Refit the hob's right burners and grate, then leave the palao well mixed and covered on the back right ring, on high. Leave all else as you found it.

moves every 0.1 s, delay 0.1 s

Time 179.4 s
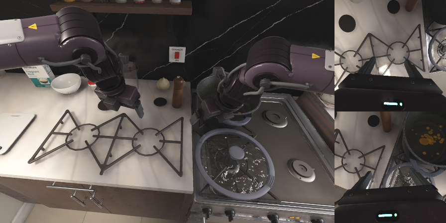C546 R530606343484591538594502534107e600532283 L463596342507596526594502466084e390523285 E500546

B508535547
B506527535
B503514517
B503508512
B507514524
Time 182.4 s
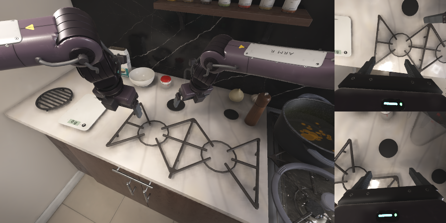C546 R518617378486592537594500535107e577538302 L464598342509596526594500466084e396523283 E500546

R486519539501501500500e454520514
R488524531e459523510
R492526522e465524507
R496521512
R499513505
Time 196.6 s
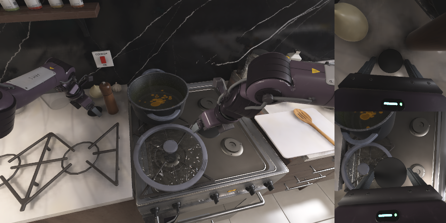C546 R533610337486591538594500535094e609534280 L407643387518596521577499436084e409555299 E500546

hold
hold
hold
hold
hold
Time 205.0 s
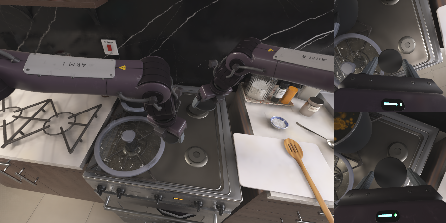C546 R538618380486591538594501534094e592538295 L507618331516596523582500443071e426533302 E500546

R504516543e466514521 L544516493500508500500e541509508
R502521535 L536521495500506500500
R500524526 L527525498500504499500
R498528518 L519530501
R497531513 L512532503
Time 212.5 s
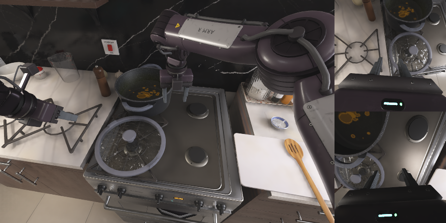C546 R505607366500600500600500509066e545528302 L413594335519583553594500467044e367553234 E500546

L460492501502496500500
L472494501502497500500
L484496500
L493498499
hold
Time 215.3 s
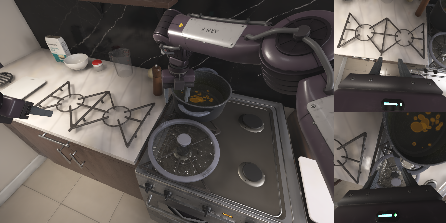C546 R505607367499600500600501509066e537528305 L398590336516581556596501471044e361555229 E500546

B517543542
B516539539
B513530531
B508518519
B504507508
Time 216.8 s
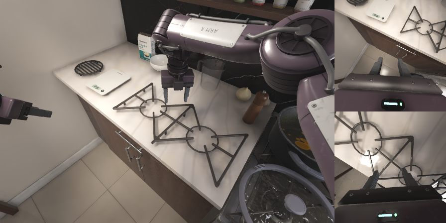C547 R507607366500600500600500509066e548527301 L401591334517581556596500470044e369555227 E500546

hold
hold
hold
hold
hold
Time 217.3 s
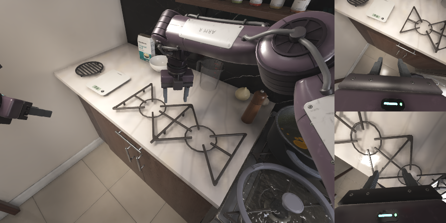C546 R506608366500600500600500509066e545528302 L399592336517581556596500471044e368555229 E500546

hold
hold
hold
R501505498
R501512498
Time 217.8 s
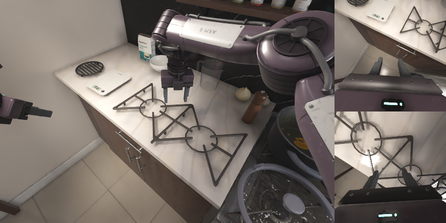C546 R506608367500600500600500509066e545528302 L399591336517581556596500471044e367555229 E500546

R502522498
R503531498
R503535498
R503533498
R503524498
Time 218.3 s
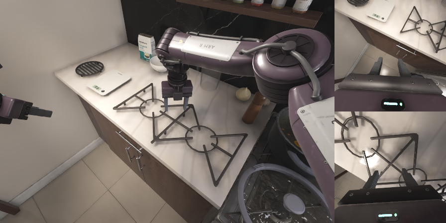C546 R507623366500600500600500509066e547537305 L399591335517581556596500471044e367555229 E500546

R502514498
R501506498
hold
hold
hold
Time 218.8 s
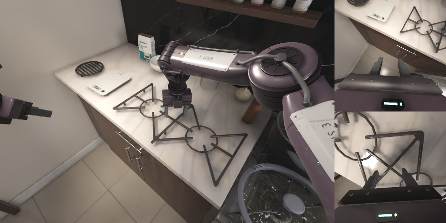C546 R507629366500600500600500509066e548539305 L399591335517581556596500471044e367555229 E500546

hold
R501503499
R501508498
R501513498
R502516498
R502518498
R501517498
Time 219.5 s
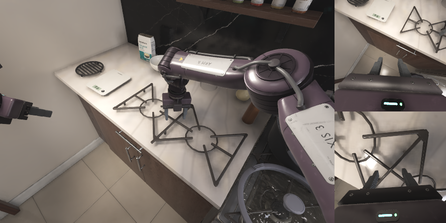C546 R507636366500600500600500509066e547544306 L399591335517581556596500471044e367555229 E500546

R501513499
R502509498
R502505498
R501501498
hold
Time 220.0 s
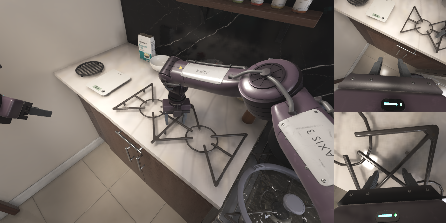C546 R507641366500600500600500509066e547547306 L399591335517581556596500471044e367555229 E500546

R501499498501500500460
R502499498500500500460
R502499498500500501460
hold
R501499499500500500460
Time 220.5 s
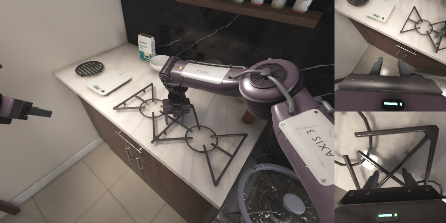C546 R507641366500600500600500509052e548547307 L399591335517581556596500471044e367555229 E500546

R501499499500500500460
R501499498500500500467
R501499498500500500500
hold
hold
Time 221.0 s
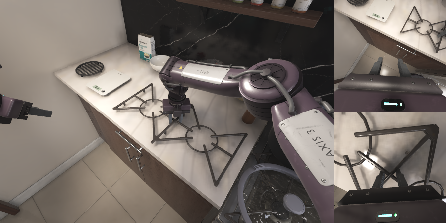C546 R507641366500600500600500508032e547547306 L399591335517581556596500471044e367555229 E500546

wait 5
R501499499
hold
hold
hold
R501493499
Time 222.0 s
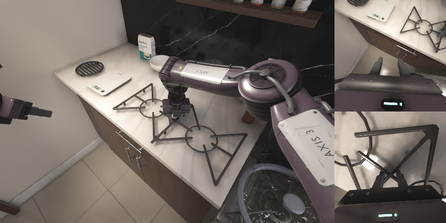C546 R507641366500600500600500508032e546547306 L399591336517581556596500471044e367555229 E500546

R501487499
R501475498
R501463497
R502454495501499501500
R504455492501497500500
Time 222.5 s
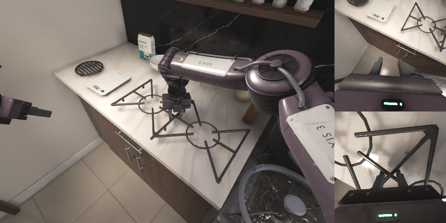C547 R507630365500600500600500509032e549540305 L399591335517581556596500471044e367555227 E500546

R507456488500492500500e507475495
R510456483500487500500e515470492
R515456476500484501500e523467490
R519460468500484501500e529463484
R523471461500485500500e532469482
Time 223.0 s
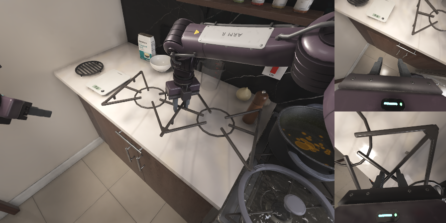C547 R513609355499600500594501535032e563522299 L399591335517581556596500471044e367555227 E500546

R526481457499485499500e534479483
R524487459499486499500e531486484
R520489465499488500500e526490485
R515491475499492500500e517495490
R509492485500496499500e508496494
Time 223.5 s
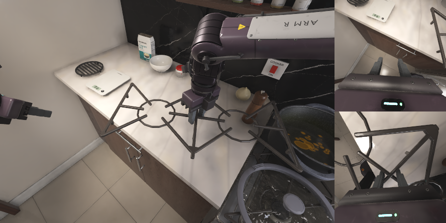C546 R524604337499600500581501558032e581515291 L399591335517581556596500471044e367555228 E500546

R504494492500499499500e501497498
Re498499500
hold
hold
B499500499
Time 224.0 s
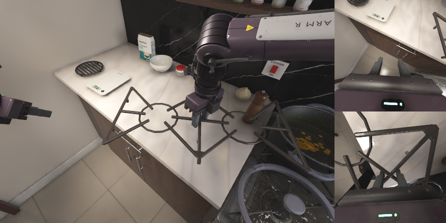C546 R525604335500600500581500559032e582515290 L399591335517581556596500471044e367555228 E500546

B495497489
B486492472
B478487456
B473485448
B474486451
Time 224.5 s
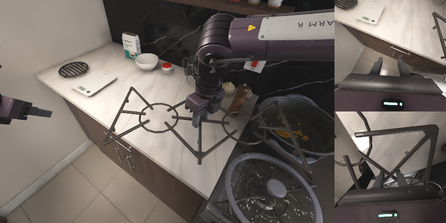C547 R526604334500600500581500559032e580514292 L400591335517581556596500470044e366555226 E500546

B481489463
R494494501500499500500 B491494481
B496496488
B494491479
B488484462
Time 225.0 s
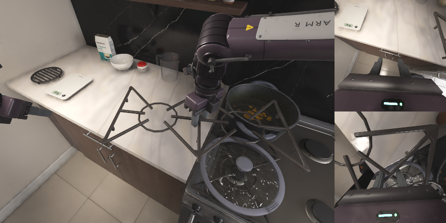C547 R525604335500600499580500560032e584515289 L399593336518581555596499471044e369555228 E500546

B484478450
R514492491 B483477448
B486480457
B492488475
B497495489
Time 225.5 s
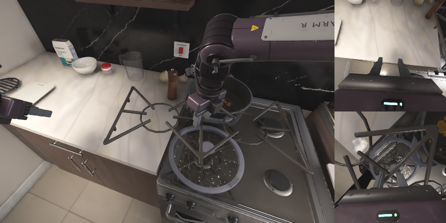C546 R524604336499600500581501559032e579515292 L398590336516581556596501471044e363555229 E500546

B498493484
B496484466
B493476452
B492472447
B493475454
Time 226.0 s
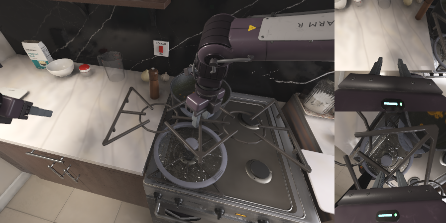C547 R526604335499600500581501559032e580515291 L400590335517581556595501470044e365555226 E500546

B495483470
B498493487
B500494487
B501486471
B501477455
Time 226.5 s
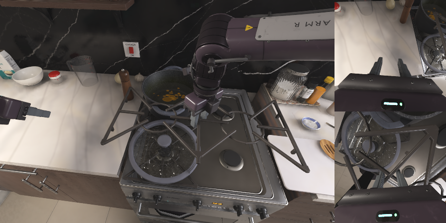C546 R525603335501600500580499560032e586515291 L400593335518581556596498471044e372555229 E500546

B500472447
B500473451
B500480465
B500491485
hold
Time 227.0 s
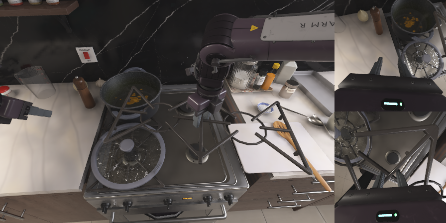C546 R524604335499600500581501559032e579515289 L397590335516581556596501471044e363555228 E500546

hold
hold
hold
hold
hold
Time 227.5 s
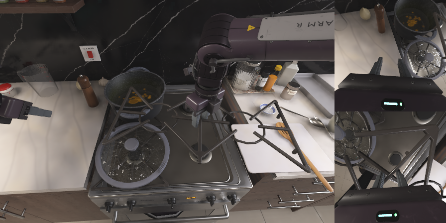C547 R526604335500600500581501559032e582515289 L399591335517581556596500470044e366555228 E500546

R499493497
hold
hold
R500494500500498500500
R504494502500495500500
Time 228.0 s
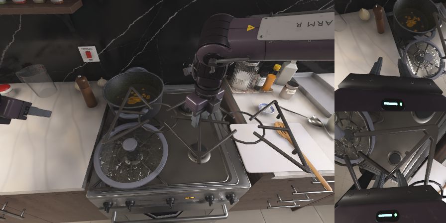C546 R525604335500600500579500561032e583515290 L399591335517581556596500471044e368555228 E500546

R506494505500490500500
R505494508501487500500
R503494510501485500500
R503494511501484500500
R503494511501484500500
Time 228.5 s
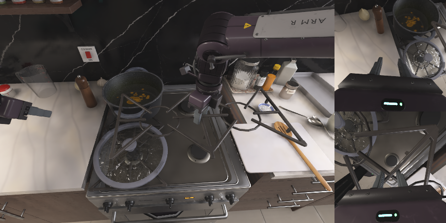C546 R527604341500600500556500583032e580514290 L399591335517581556596500471044e367555228 E500546

R504494510500484500500
R506494510500484500500e488496502
R505494511501483500500e488496502
R504493511502483499500e487497503
R504493511501484499500e488498503
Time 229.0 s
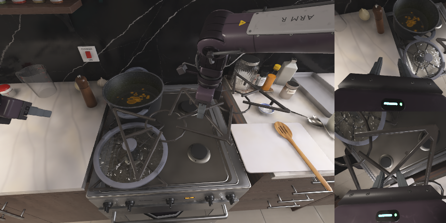C546 R528604348500600500527500596032e576513291 L399591335517581556596500471044e367555228 E500546

R504493511501484500500e491503506
R505494511501484500500e492505506
R505495510501484500500e489502505
R505494510501484500500e489502505
R504493511501483500500e490505507
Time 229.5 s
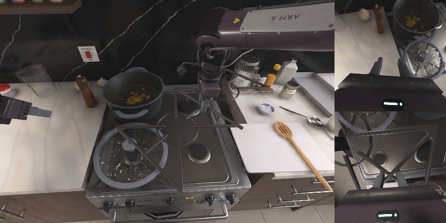C547 R531604355500600500488500599032e573514293 L399591335517581556596500471044e367555228 E500546

R504494511501483500500e488504506
R504494510501484500500
R505494511501484499500e489506506
R505493511502483499500e488507507
R504494510501483500500e487504505
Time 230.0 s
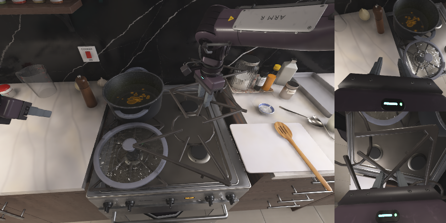C547 R532604362500600499456501590032e568517296 L399591335517581556596500471044e367555228 E500546

R504495510501484500500e487506506
R505496511502484500500e487507507
R504498510502484500500
R504501509501485500500
R504512509501490499500e490520511
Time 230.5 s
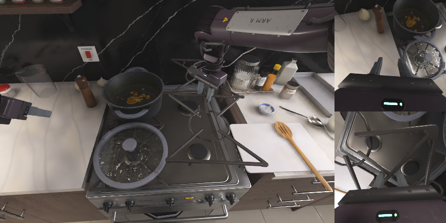C547 R534607369500600499426500568032e563520298 L399591335517581556596500471044e367555228 E500546

R504524508501496500500
R504534503
R503537499
R499535496e495532510
R495531495e491531509
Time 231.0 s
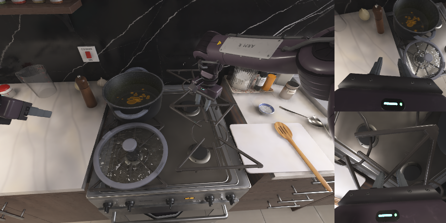C547 R534627372500600501426499567032e564535303 L399591335517581556596500471044e367555227 E500546

R490527495
R487522496
R491520497
R497519497
R501515497
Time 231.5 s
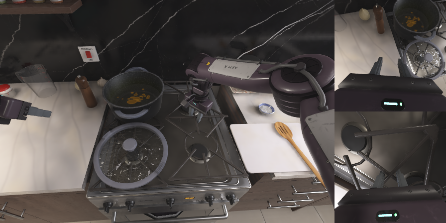C547 R530645371500600500426500567032e560546306 L399591335517581556596500471044e367555227 E500546

R501509497
R501501498
hold
hold
hold
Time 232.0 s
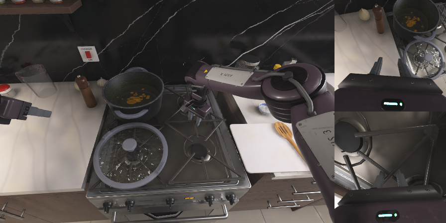C547 R529648371500600500425500567032e559549306 L399591335517581556596500471044e367555227 E500546

hold
R502494497500499500500
hold
hold
hold
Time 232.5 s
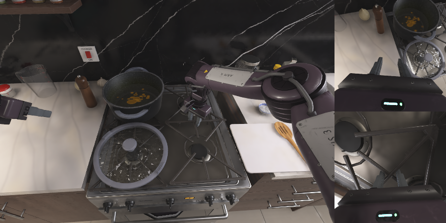C547 R529648371500600500425500566032e559549306 L399591335517581556596500471044e367555228 E500546

hold
R501492497
R502492497
hold
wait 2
R501498497501501500500
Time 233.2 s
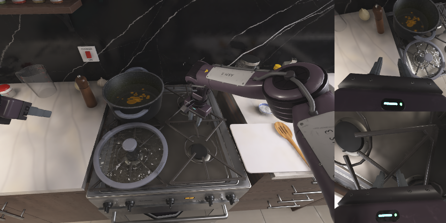C547 R530648371500600500425500566032e559549306 L399591335517581556596500471044e367555228 E500546

R502503497
R503505497499501500500
R502503497
R500501499
R500500498502500500500
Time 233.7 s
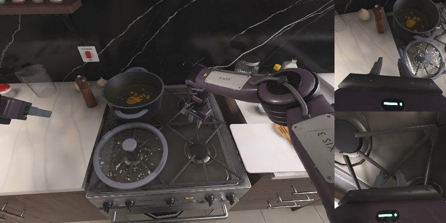C547 R530653371500600499426500567032e558552306 L399591335517581556596500471044e367555227 E500546

R501498497
hold
hold
hold
hold
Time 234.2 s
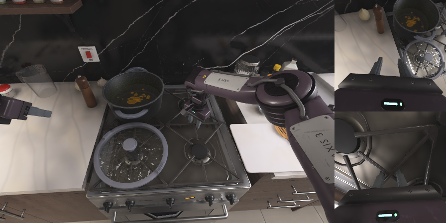C546 R530653371500600500426500567032e558552307 L399591335517581556596500471044e367555228 E500546

R501494498500500500500
hold
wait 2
R501493497
hold
hold
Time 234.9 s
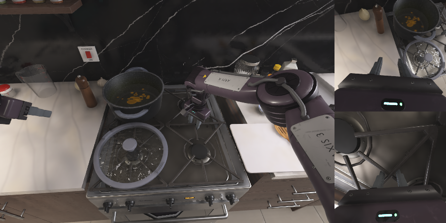C547 R530653371500600500426500567032e558552306 L399591335517581556596500471044e367555228 E500546

R501493498
R501498498500500500526 L502499499
L504500504500499499500
L507503512500497497500
R502494498 L512508525500494495500
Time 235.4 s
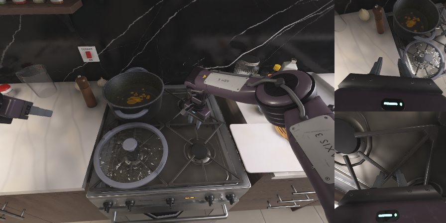C546 R530652372500600500426500567049e558552307 L401592338518581556596498473044e367554231 E500546

R502490497500501501500e504502500 L515512536499491494500
R501477499500503502500e506493499 L518513543499490492500
R500467499499506503500e506486500 L520514545500489491500
R496466499499516506500e507489498 L519514545500489491500
R493472499498525509500e507493498 L519514545500489491500
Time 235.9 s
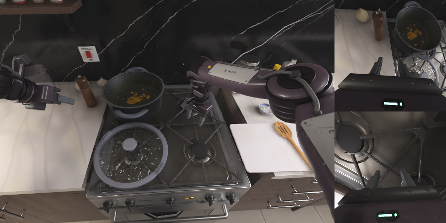C546 R529639372495600500436497576058e563547306 L410600362520579558598482491044e370547251 E500546

R492474501497527511500 L520514546500489491500
R492473502497528512500 L520513546500489491500
R492475502497528511500 L518513543500490492500
R491474503497528511500 L516510537500491493500
R490474504497528511500 L511506525500493495500
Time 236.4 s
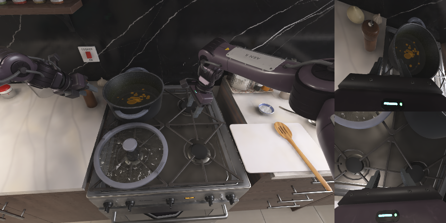C547 R524627374476597502480493598058e573545304 L418608384521577560594468509044e380548273 E500546

R489475506497528512500 L507502514501496497500
R487477508497528512500 L503500505
R485479511498528511486
R483482513498528511500
R482486515497528511500
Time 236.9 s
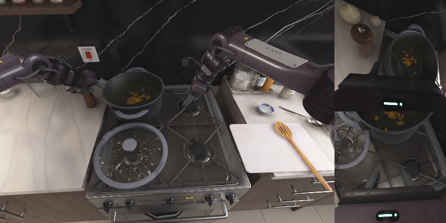C546 R515613380460590517540500592058e579549302 L420610390521576562592464513044e382548276 E500546

R481489517497528512500
R481492518498528512500e495509502
R482495518498528511500 L501498499e504497505
R482496518498528511500 Le504496505
R482497519498528511500
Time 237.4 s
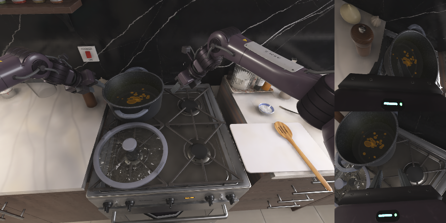C546 R504610391456582537580518557044e577554303 L420610391521576562592464513044e382548276 E500546

R483498518498528511500
R484498517498526511500
R487499515498522509500
R491499509499516506500
R495498504500510504500
